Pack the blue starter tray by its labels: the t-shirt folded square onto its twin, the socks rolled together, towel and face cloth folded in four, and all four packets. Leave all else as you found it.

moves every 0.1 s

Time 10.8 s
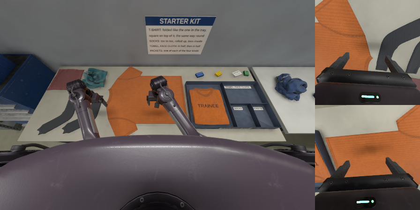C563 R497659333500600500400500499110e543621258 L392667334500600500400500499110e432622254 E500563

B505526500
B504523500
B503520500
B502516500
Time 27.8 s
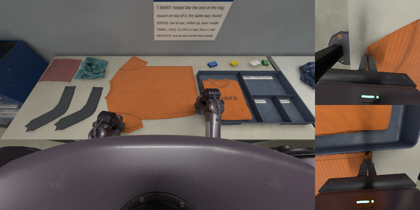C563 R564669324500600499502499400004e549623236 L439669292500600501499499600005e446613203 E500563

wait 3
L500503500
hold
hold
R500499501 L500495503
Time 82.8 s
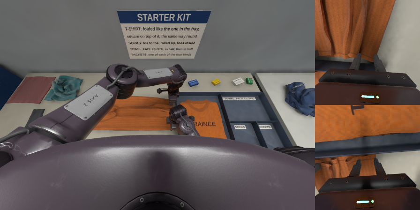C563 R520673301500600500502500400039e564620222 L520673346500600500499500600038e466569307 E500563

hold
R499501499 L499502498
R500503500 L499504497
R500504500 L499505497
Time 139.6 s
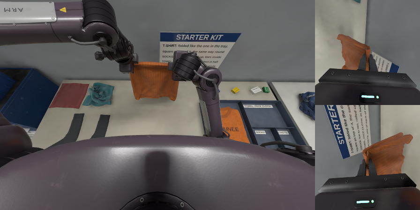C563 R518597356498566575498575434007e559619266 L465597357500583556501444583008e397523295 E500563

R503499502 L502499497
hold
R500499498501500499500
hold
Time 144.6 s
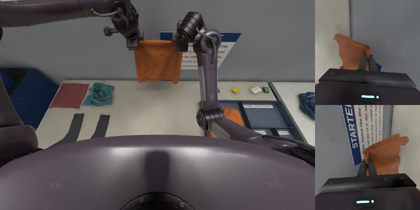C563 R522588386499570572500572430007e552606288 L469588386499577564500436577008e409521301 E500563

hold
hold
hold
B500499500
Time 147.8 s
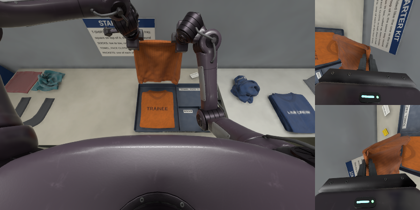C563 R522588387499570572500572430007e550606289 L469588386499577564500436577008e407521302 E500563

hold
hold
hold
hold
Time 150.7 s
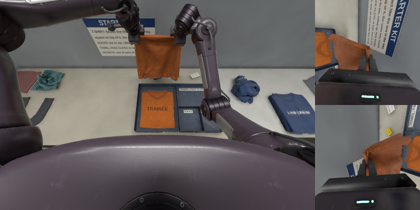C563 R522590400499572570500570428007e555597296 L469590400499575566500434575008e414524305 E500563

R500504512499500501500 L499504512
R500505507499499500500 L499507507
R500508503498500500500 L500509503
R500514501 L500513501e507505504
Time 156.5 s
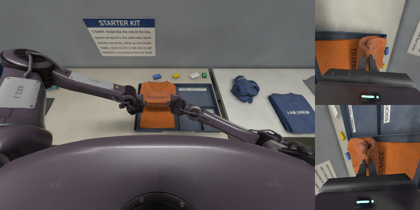C563 R521660339499581558500558419007e599603261 L468660339499581558501442581008e407557306 E500563

R499514482 L500514482501500500500
R499514482501500500500 L499514482
R500515482 L500514483501500499500
R500515482501500500500 L499514483501500499500
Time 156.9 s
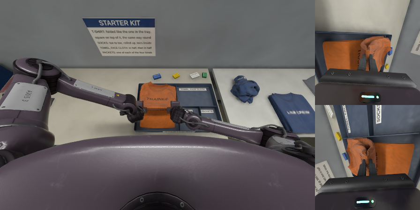C563 R521668331499580559499559420007e602599265 L468668331499581559501441581008e406563305 E500563

R499515482 L500514483502500500500
R500515483 L500515482
R500515483501500499500 L499515483
R499515483 L499514483501500500500
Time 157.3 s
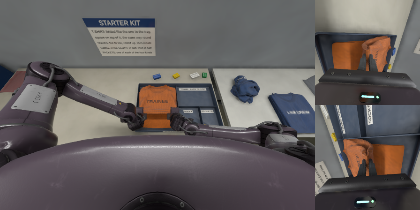C563 R521674324499580561499561420007e602598268 L468674324499580561501439580008e410567306 E500563

R499515482501500500500 L499515483e514507504
R500515483502500500500 L500515484502500500500
R500515483 L500515484
R500515483502500500500 L500515483502500500500
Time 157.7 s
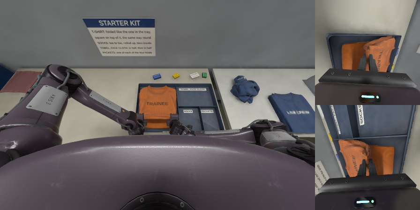C563 R521682317499578562499562422007e598599271 L468681317499578562501438578008e416571307 E500563

R499514484502500500500 L499514485
R499511487 L500512487501500499500
R499508490501500500500 L500508491501500499500
R500504494 L499504494501499500500
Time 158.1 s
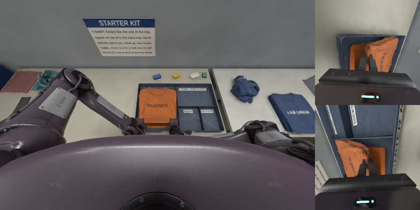C563 R521687312499577564499564423007e595602271 L468687312499577564501436577008e422575307 E500563

hold
L499500499500500500500
hold
L500499499
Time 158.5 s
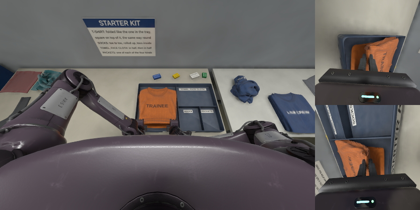C563 R521687312499577564499564423007e595602271 L468687312499577564500436577008e422575307 E500563

hold
hold
R499500498
hold
R499500498
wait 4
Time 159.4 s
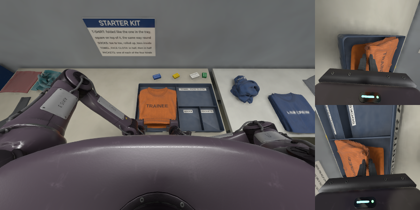C563 R521687312499577564499564423007e595602271 L468687312499577564500436577008e422575307 E500563

R499500497498500500500 L500500497499500500500
R499500495496500500500 L500501495497500500500
R500502493494500499500 L500502494494500500500
R500503492493500499500 L499503492492500500500
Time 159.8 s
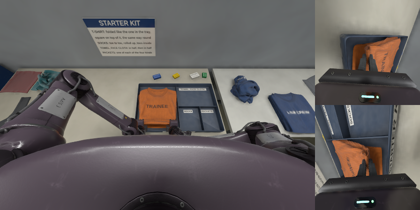C563 R521688310499580560499560420007e596602270 L468688310499580560501440580008e419576306 E500563

R499503493492500500500 L499503492492500500500e484502494
R499503493492500500500 L500504493492500499500e485503493
R500504494492500500500 L500505495492500499500e486503493
R500504495492499500500 L499504496492500500500e486504492
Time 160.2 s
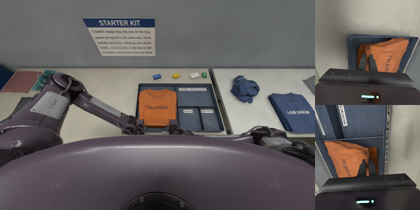C563 R521690308499586550499550414007e599602264 L468690308499587550500450587008e413577304 E500563

R501504496493499500500 L499503496493500500500e487504492
R500503497495500500500 L500503497495500500500e490505493
hold
R500500498499500500500
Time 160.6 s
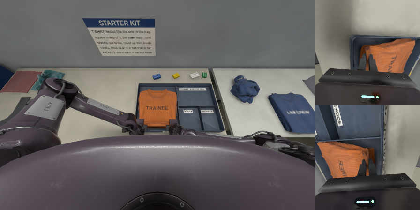C563 R521691307499590544500544410007e600604260 L468691307499590544500456590008e409579301 E500563

hold
hold
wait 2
L499500498
hold
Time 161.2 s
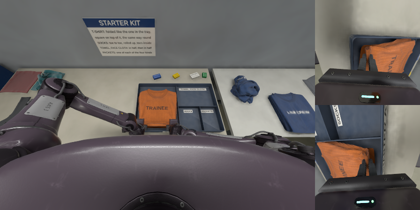C563 R521691307499590543500543410007e600603260 L468691307499590544500456590008e409579301 E500563

L500500499
hold
hold
hold
R499499499499500500504 L500500499499500500505
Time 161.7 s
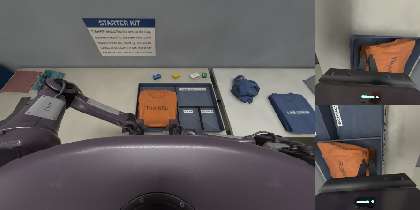C563 R521691307499590543500543410007e600603260 L468691307499590544501456590008e409579301 E500563

R500499500499500500515 L499499500498500500515e493502495
R500500500498500500500 L499499501498499500500
R500500500498500500500 L499500501498499500500
L500500500
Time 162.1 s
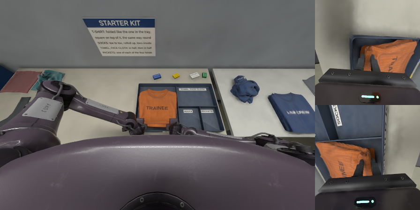C563 R521691308499591541500541409022e600604258 L468691308499591541500459591022e407580299 E500563

hold
hold
hold
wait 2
R499494498498500500500 L500494497499500500500
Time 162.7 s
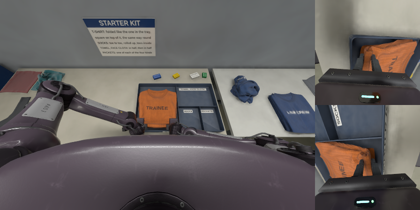C563 R521691307499591541500541409022e600604258 L468691308499591541500459591023e407580299 E500563

R499488496497500500500 L500488495497500500500
R500482495496500500500 L500482495496500499500
R500478495495500500500 L499478496495500500500
R500476498496500500500 L499476499496500500500
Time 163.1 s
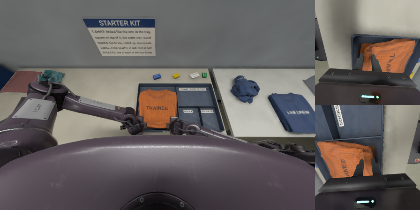C563 R521684306499594535500535406022e600605252 L468684306499594535500465594023e402578297 E500563

R499477502497500500500 L500477502497500500500e494491501
R499478506 L500478506498500500500e497490503
R500478509498500499500 L500478509498500500500e498489503
R500478513 L500478513
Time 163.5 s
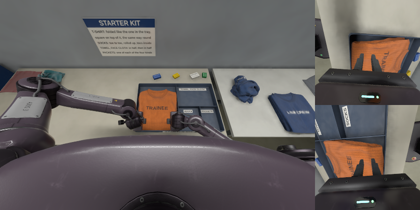C563 R521674309499595532500532405022e594611242 L468674309500595532500468595023e400573298 E500563

R500480515499500500500 L500479515499500500500
R500484514499500500500 L500484514498500500500
R501489511 L500489511
R501494506499501500500 L500494506
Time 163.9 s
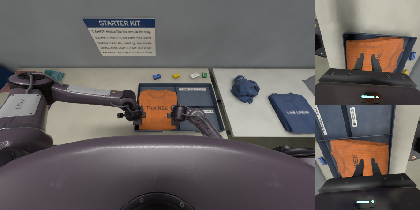C563 R521667315499595530500530405022e581618235 L468667315500596529500471596023e399570299 E500563

hold
R500499499
hold
hold
hold
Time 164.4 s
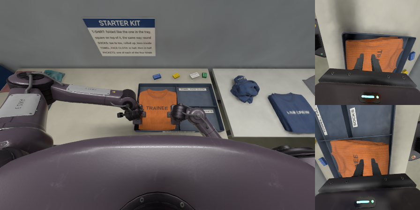C563 R521667315499596529500529404022e578619234 L468667316500596530500470596023e399569299 E500563

R503499498498500500496 L497500496497500500496
R508499495495500500489 L492499493494500500489
R513499491491500499500 L487499490491500500500
R517499489488500499485 L483499487488500500484
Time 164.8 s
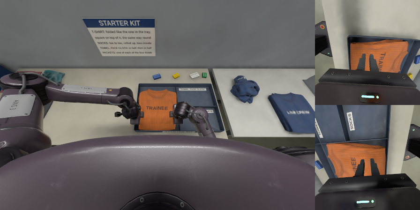C563 R525667313500598520500520402010e565621227 L464667312500598519500481598005e396568297 E500563

R519500487487500499500 L481499486487500500500
R518501487488500500500 L483499487488500500500
R512501492492500500500 L490500492493500500500
R505500497e499500500
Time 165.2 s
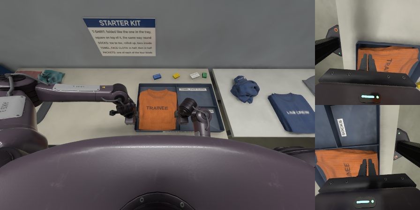C563 R532667309499600505500505400004e543621223 L459667308500600505500495600003e393566294 E500563

Re515501497
Re517501497
Re515501497
R501499499500500500495e511500499 L499499498499500500495
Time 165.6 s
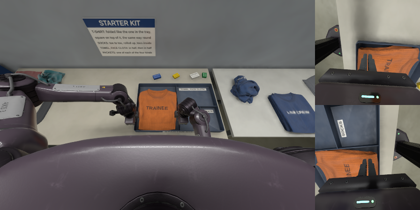C563 R532667309500600505500505400004e549621221 L458667308500600505500495600003e392566294 E500563

R504499497497500500500e499500501 L496499496497500500500
R507500495495500500500e490500503 L493499495495500500500
R505500496e491501503 L495500496
hold
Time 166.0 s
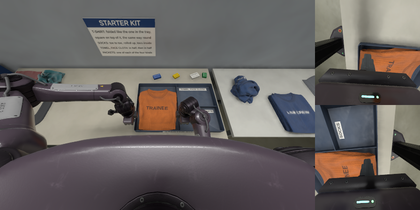C563 R534667308500600500500500400000e547620221 L456667307500600500500500600000e391565294 E500563

hold
hold
hold
hold
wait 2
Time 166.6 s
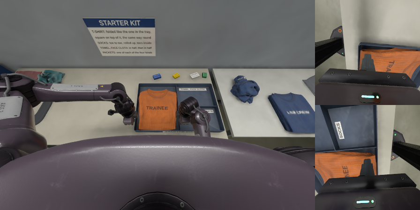C563 R534667308500600500500500400000e547621221 L456667307500600500500500600000e391566294 E500563

R501499500
hold
hold
R501500499
R501502499 L501502499
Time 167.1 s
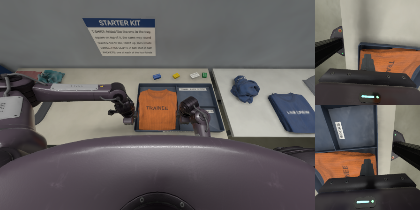C563 R534667308500600500500500400000e547621221 L456667307500600500500500600000e391566294 E500563

R501509499e500509502 L501508499e501506502
R501517499e500518502 L500516499e501515502
R501523499e501522502 L500522499e501522501
R500524499e502521502 L501524499e501523500
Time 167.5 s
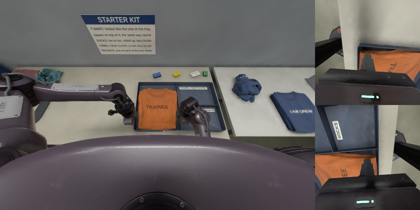C563 R534668309500600500500500400000e548621221 L456668307500600500500500600000e391565294 E500563

R500522499e501521502 L501522499e501522500
R500520499e500521502 L501520498e500521500
R500520499e499521502 L501519499e500520500
R501518499e498521502 L500518499e500519501
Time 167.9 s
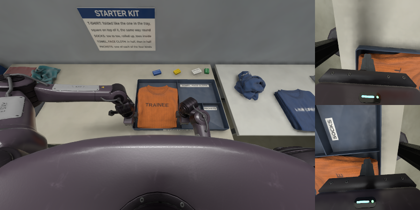C563 R534669309500600500500500400000e548621221 L456669307500600500500500600000e392566294 E500563

R501512499e496520502 L500512499e499516501
hold
hold
hold
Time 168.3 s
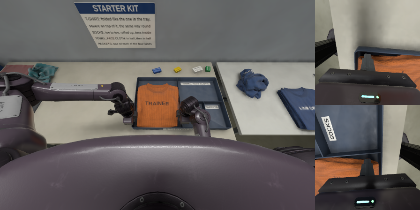C563 R534666309500600500500500400000e547621221 L456666307500600500500500600000e391565294 E500563

hold
hold
L501501500
R500503499 L501503499
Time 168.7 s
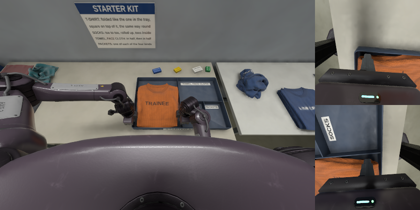C563 R534667309500600500500500400000e547621221 L456667307500600500500500600000e391565294 E500563

R501505499 L500505499
R501505499 L500505499
R501505499 L501505499
R500506499 L502505499
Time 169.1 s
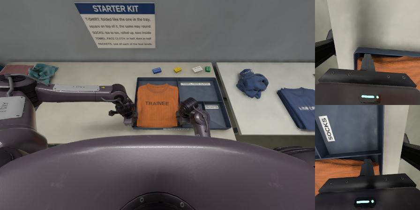C563 R534669308500600500500500400000e549621221 L456670307500600500500500600000e392566294 E500563

R500506499 L501505499
R501505499 L501505499
R501505499 L501505499
R500499499 L501499499
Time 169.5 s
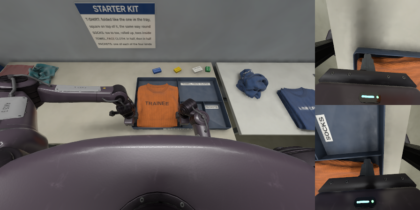C563 R534672309500600500500500400000e550621222 L456671307500600500500500600000e392567295 E500563

R500496500
hold
L500500499
hold
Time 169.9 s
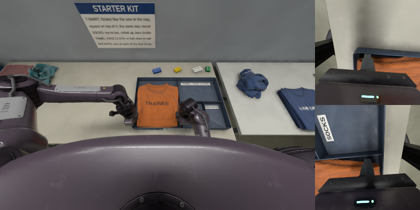C563 R534671308500600500500500400000e549621221 L457671307500600500500500600000e392567294 E500563

hold
R501500499
R501503499 L501502499
R501505499 L501505499
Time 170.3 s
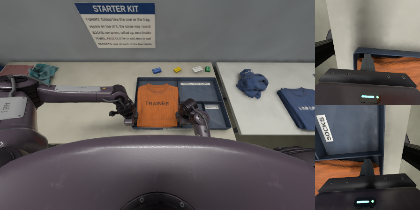C563 R534672309500600500500500400000e550621221 L457671307500600500500500600000e392567294 E500563

R500506499 L501507499
R500498500 L500499499
hold
L501500500
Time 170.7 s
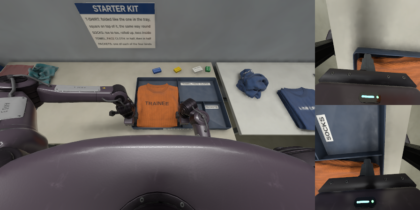C563 R534671309500600500500500400000e550621221 L456670307500600500500500600000e392567294 E500563

hold
hold
hold
L502499499
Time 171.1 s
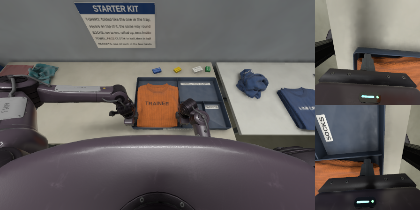C563 R534671308500600500500500400000e550621221 L457671307500600500500500600000e392567294 E500563

L503498500
L504498501
L504498501
hold
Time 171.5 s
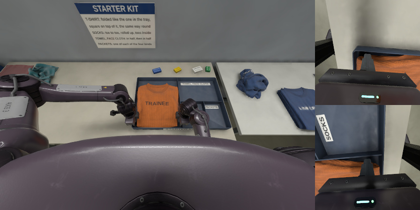C563 R534671308500600500500500400000e550621221 L458670308500600500500500600000e393567295 E500563

hold
hold
R500501499 L500501499
R501503499 L500503499
R501504499 L500505499
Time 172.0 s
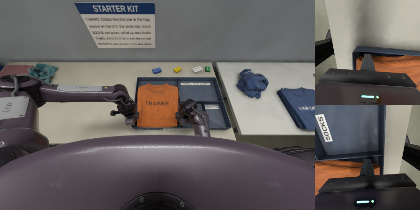C563 R534672308500600500500500400000e550621221 L458671308500600500500500600000e393568295 E500563

R501504499 L501505499500501500500
R500504499500500500500 L501505499
R500504499 L500505499500500500500
R501505499 L500505499
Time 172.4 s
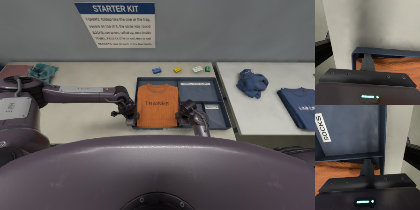C563 R534674308500600500500500400000e551621221 L458673307500600500501500600000e394569295 E500563

R501505499 L501505499
R500504499 L501505499
R500504500 L500505499
R500504499 L500505499
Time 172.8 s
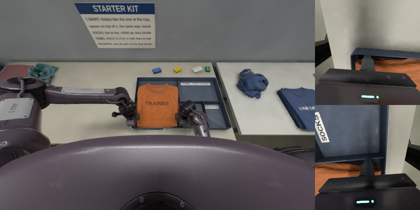C563 R534677309500600500500500400000e553621222 L458676307500600500500500600000e394570295 E500563

R500505499 L501505499
R501505499 L501505499
R501504499 L500505499
R500504499 L500505499
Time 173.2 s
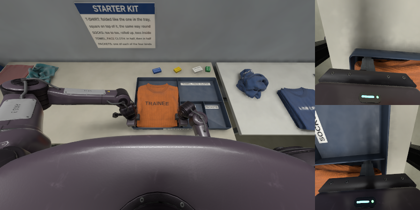C563 R534678308500600500500500400000e554621222 L458678307500600500500500600000e395571295 E500563

R500504499 L500505499
R501503499
hold
hold
hold
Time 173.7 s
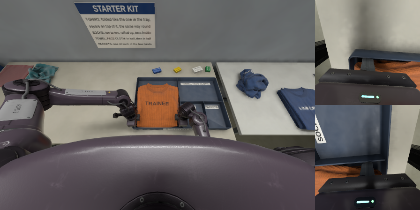C563 R534680308500600500500500400000e555621222 L458680307500600500500500600000e395572295 E500563

R500499502 L501500502
R499499506 L501500506
R499500511 L501499510
R500500514 L501499513
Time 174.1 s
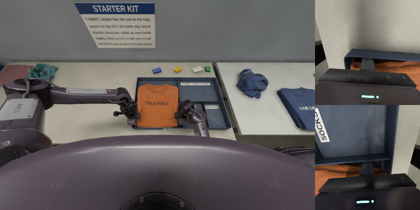C563 R534680312500600500500500400000e554622225 L458680311500600500500500600000e396572295 E500563

R500499515 L502499514
R499499515 L502499514
R499499515 L501499514
R500499514 L501499514e507497506
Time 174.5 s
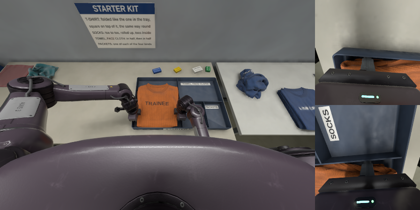C563 R533680319500600500500500400000e552623231 L459680317500600500500500600000e398572297 E500563

R500499515 L501500514e506496506
R500500515 L501500515
R500500515 L501499515
R501499515 L501499515
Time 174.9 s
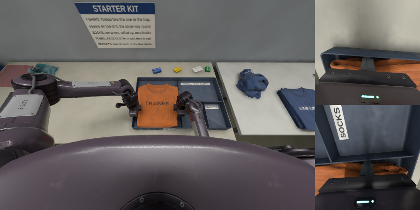C563 R533680326500600500500500400000e552623238 L459680324500600500500500600000e401571299 E500563

R501499515 L501500514
R500499514 L501500514
R500499514 L501499514
R500499515 L501498515
